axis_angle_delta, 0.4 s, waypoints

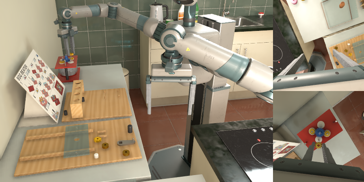R 599 -550 180, 0 -1 -100, -85 -53 1, 33. L 413 474 264, 0 0 -100, 91 -42 0, 128. Base. Camera 807 1164 743, -33 -83 -46, -93 37 -1

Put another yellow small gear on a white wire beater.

right position: 0.4 -0.5 -1.0; gripper: 2.7
left position: 0.0 0.0 0.0
base: 0.0 0.0 0.0
